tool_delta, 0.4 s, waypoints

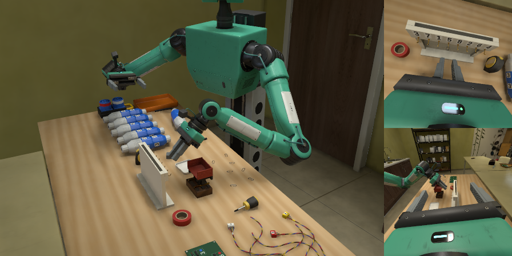R -261 509 1430, 50 7 -87, -86 -13 -50, 110. L -82 682 1175, -63 73 -28, -41 -1 91, 19. Camera 814, -1 44 90, 100 3 0

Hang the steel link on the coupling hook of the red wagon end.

R500500500500500500500 L496500515500500500500
